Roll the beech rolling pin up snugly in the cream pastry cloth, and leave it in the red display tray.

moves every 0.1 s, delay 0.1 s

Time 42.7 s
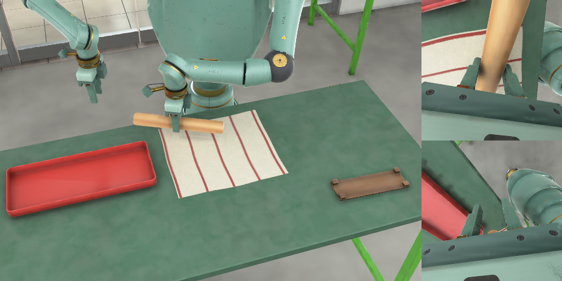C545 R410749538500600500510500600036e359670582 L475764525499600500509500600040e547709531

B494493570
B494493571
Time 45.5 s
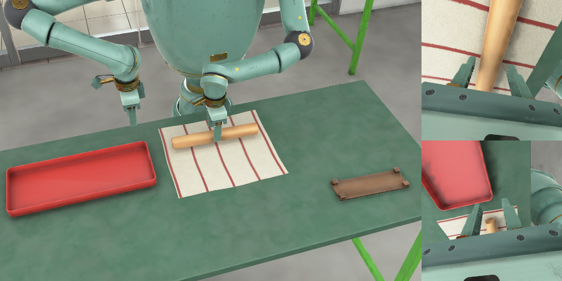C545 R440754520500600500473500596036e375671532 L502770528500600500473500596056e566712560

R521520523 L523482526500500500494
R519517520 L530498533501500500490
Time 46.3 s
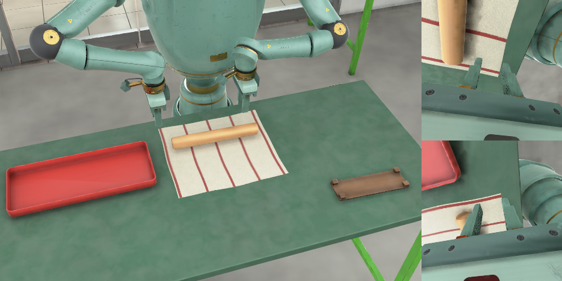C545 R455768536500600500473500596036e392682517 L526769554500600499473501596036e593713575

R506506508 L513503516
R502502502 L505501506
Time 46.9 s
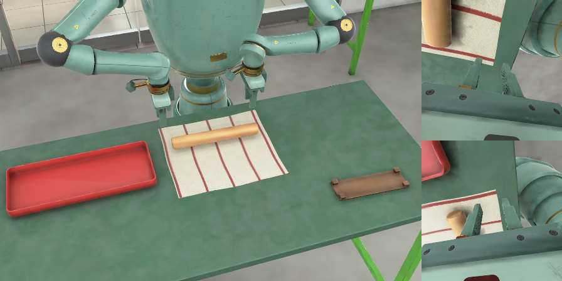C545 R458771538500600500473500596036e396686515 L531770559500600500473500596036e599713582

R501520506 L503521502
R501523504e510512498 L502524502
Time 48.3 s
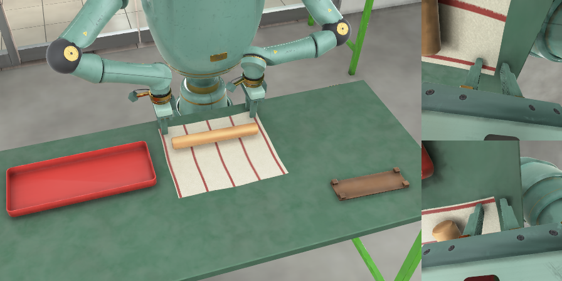C545 R458781539500600500473500596027e402690513 L532781559500600500473500596026e598718586

R501501494 L502502495
R501501495500500501491 L502502496501499500491
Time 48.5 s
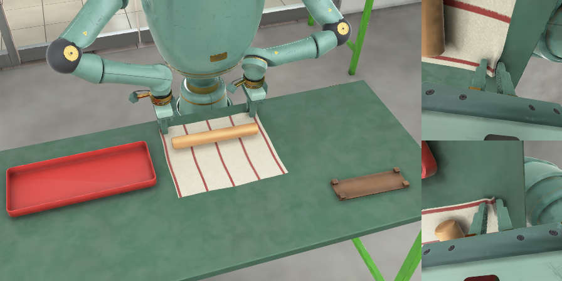C545 R459781538500600500473500596018e402690513 L532781558500600500473500596018e598718586

R501501496 L501502496
R500501498500500500495 L501502498500500500495
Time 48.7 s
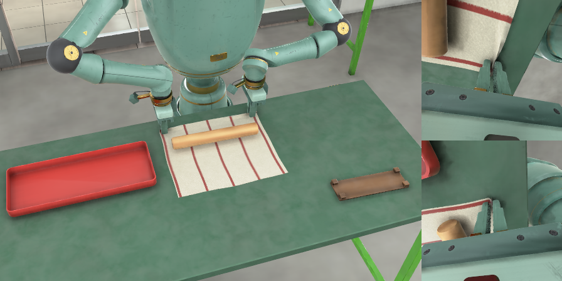C545 R459781537500600500472500596007e402689512 L532781557500600501472499596008e598717586

R500501498 L501502498
R500501498
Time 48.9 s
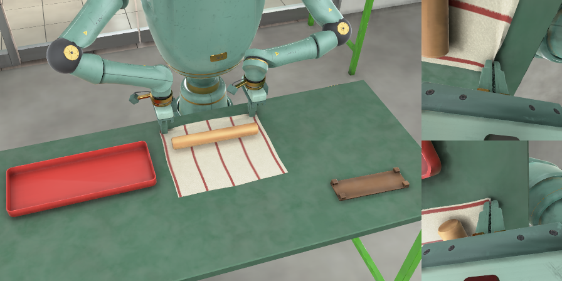C545 R459781537500600500472500596002e402689512 L532781557500600500472500596002e598717586

hold
L501502499
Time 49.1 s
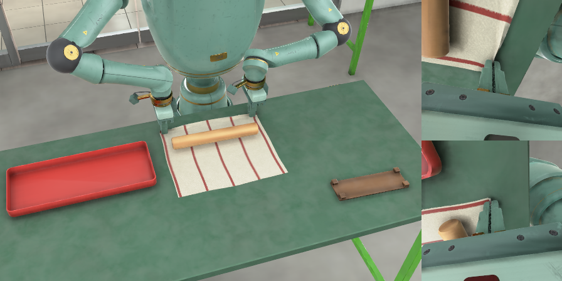C545 R459781536500600500472500596002e402689512 L532781556500600500472500596002e598717586

hold
hold
R501492495 L502493495
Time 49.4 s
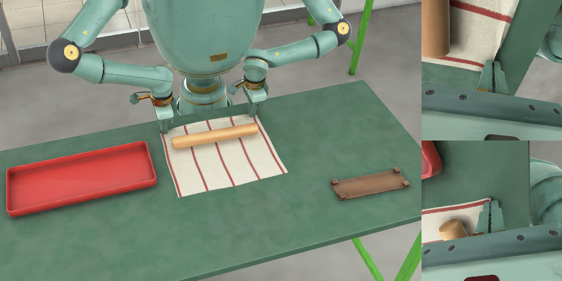C545 R459781536500600500472500596002e402689512 L532781556500600500472500596002e598717585

R502483489 L504484490
R504477485 L505478487
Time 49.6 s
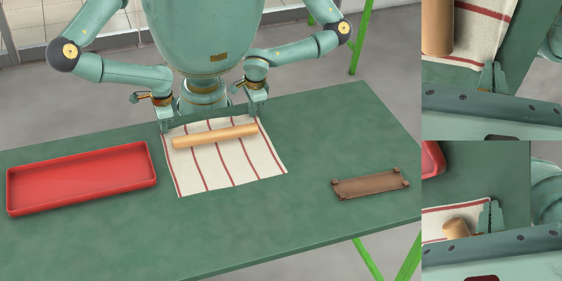C545 R459779535500600500472500596002e402688512 L533779555500600500472500596002e598717585

R505477482 L506477484
R505479480 L507479481
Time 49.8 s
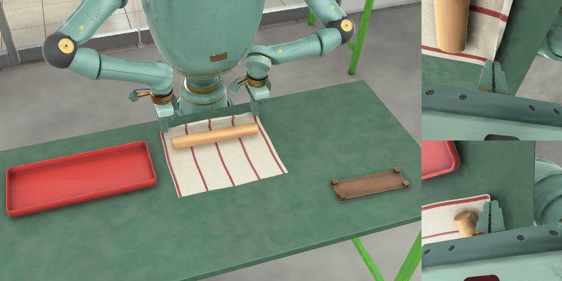C545 R460774531500600500472500596002e401685512 L534774552500600500472500596002e599714583

R506482477 L507482478
R507488474 L507488475
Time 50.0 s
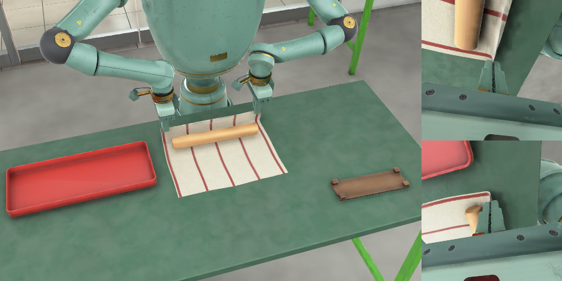C545 R462769527500600500472500596002e400681511 L536770547500600500472500596002e600710580

R507494474 L508494473
R507500476e507494495 L507500476
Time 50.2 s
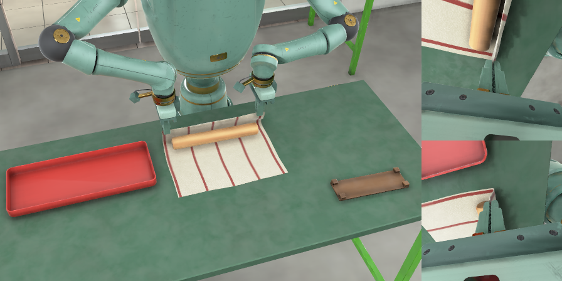C545 R463767519500600500472500596002e401678510 L538767540500600501472499596002e600707576

R506505480 L506505480
R504508485 L505508485
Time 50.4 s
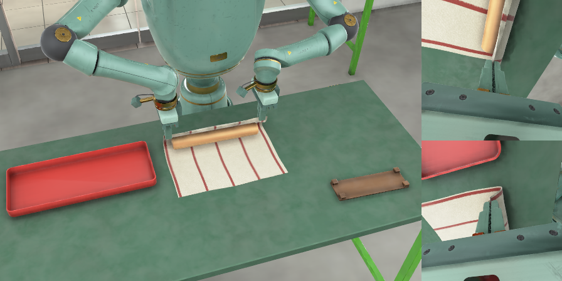C545 R465768515500600500472500596002e403677509 L539768535500600501472499596002e599707575

R503508488500500500518 L504508488499500500518
R503505489 L503505490
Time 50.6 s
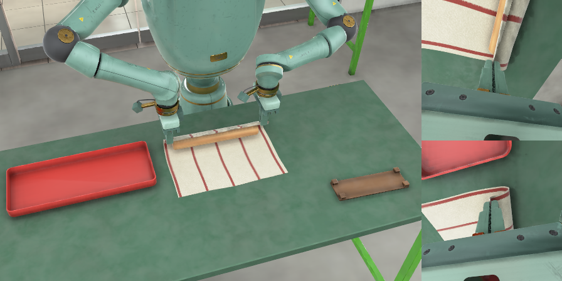C545 R465770512500600500472500596003e403678509 L540770533500600501472499596002e598707575

R503502491 L503502491
R503500491 L503501490
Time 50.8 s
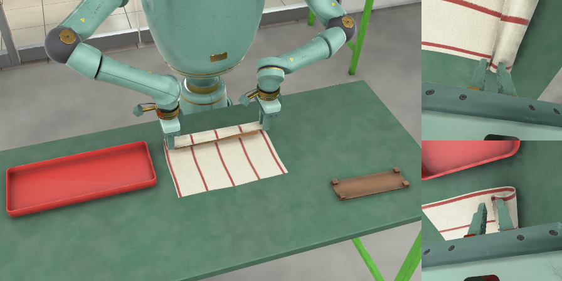C545 R466771509499600500472500596020e405678508 L541771530500600501472499596020e597708575

R504499492 L503499491
R509492495500497499500 L504489495
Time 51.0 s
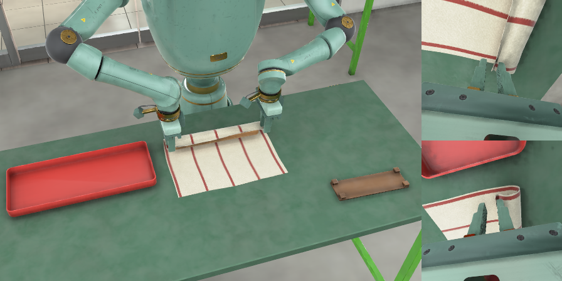C545 R467771508499600500473500596020e405678508 L541771528500600501472499596020e597708574

R515485502500494500505 L506479500
R523489514500489500500 L509477511e513490505
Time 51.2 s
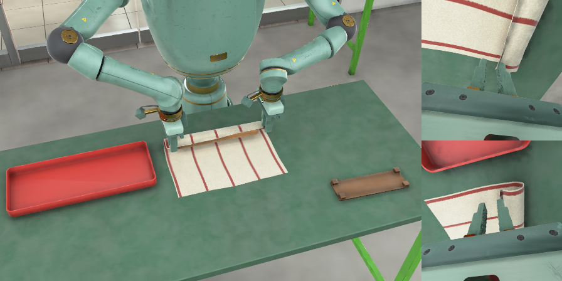C545 R470768508500600500468500595022e408677507 L542766528500600500472500596020e598705574

R530496525500484500507 L510479521
R533500531500482500500 L510481525
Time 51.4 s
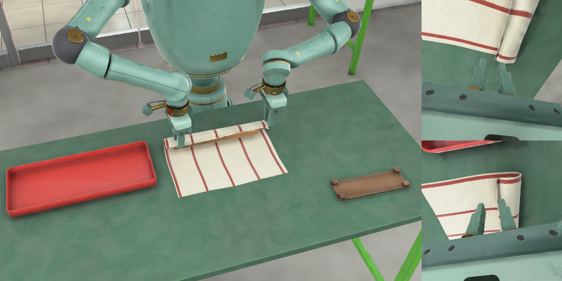C545 R475767511500600500460500592029e410677506 L544763531500600500472500596020e600704575

R533501531500482500504 L511482526
R533501530500482500500 L510482526
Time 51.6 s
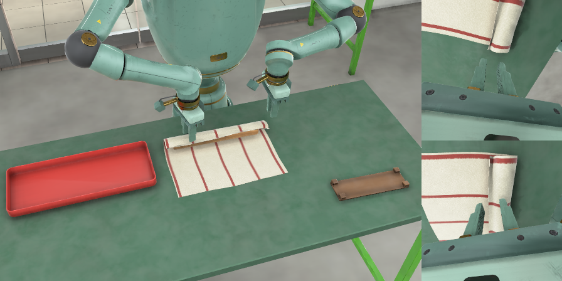C545 R484767519500600500445500583033e423679502 L547757537500600499472501596020e607700579

R533500530500483500503 L510482526
R531500528500484499500 L510483524
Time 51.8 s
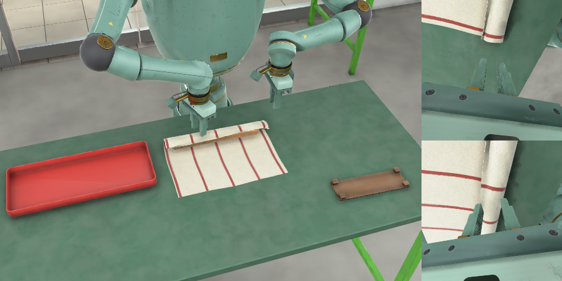C545 R490767524499600500437499577036e428679501 L549754541500600499472501596020e609699581

R526500525500486499500 L508485521
R515500515500492500500 L504491513
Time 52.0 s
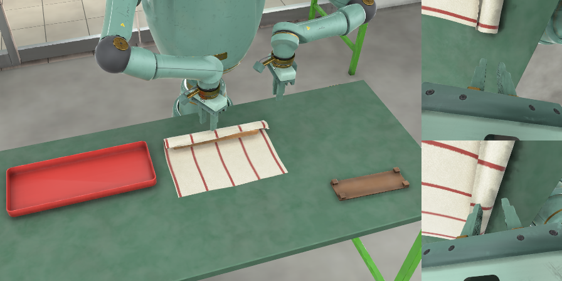C545 R496767530500600500428500569036e437680501 L551751546500600499472501596020e612696584

hold
hold
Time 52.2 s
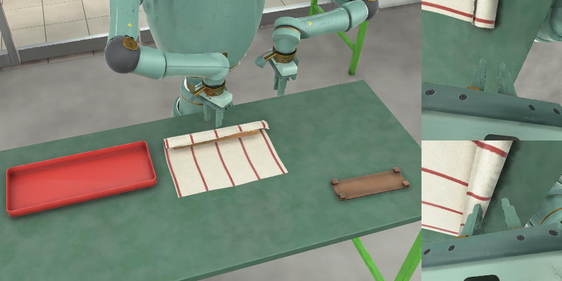C545 R499767532499600500425500566036e442681501 L552749549499600500472500596020e614694585

hold
R499505505
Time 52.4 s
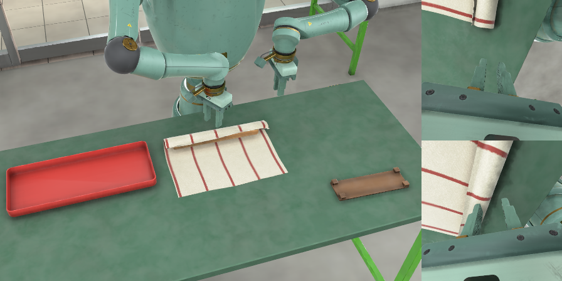C545 R499767532500600500425500566036e442681501 L551749548500600500472500596020e614694585

R498511509
R498511506
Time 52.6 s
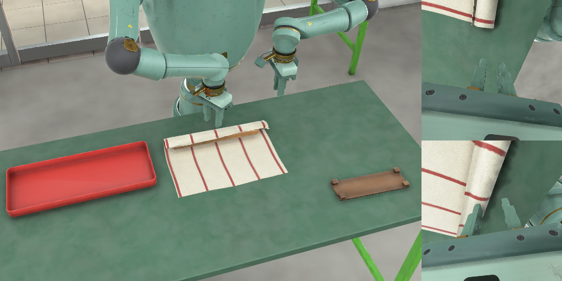C545 R499769534500600500425500566036e443682501 L552749549500600500472500596020e614694585

R499508500
R501504493
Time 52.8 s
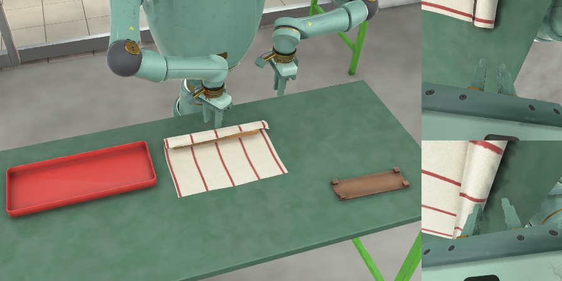C545 R498771534500600500425500566036e443684501 L552749549500600500472500596020e614694585

R504501486
R506501478
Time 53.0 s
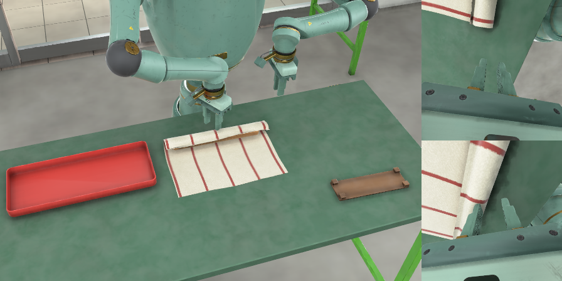C545 R499771532500600499425500566036e443683501 L552749549500600500472500596020e614694585

R508502473
R509502470
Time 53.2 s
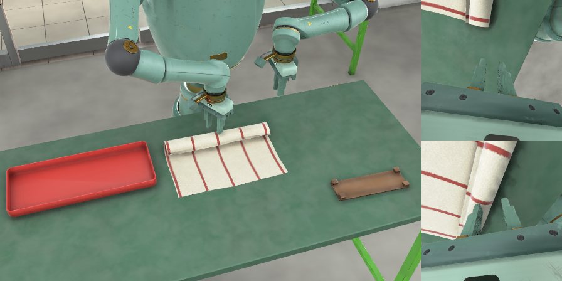C545 R501771526500600500425500566036e442682501 L552749549500600500472500596020e614694585

R509502469
R510502467
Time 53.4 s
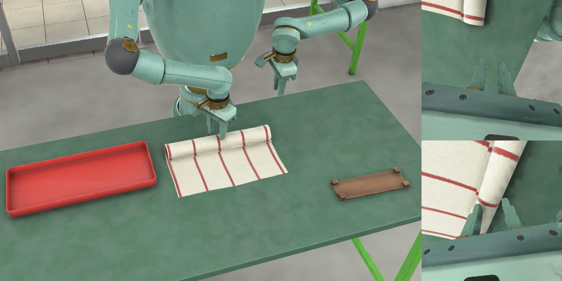C545 R502772521500600500425500566036e442682501 L551749549500600500472500596020e614694585

R510499467
R509501468
